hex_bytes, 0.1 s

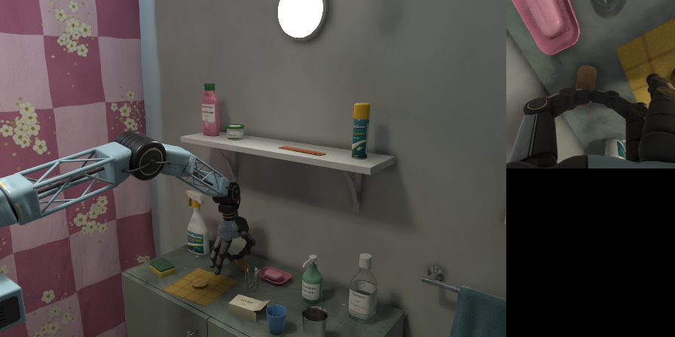R -58 748 1500, 16 98 8, -89 18 -42, 0, tips 0 -11 158, 30 103 172, 0 8 160, -30 101 173. Camera 805, 0 25 97, 100 1 0

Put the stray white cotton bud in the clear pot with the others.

7FE8147CE83B805806FFB8008008008007EB80B800800800800800800
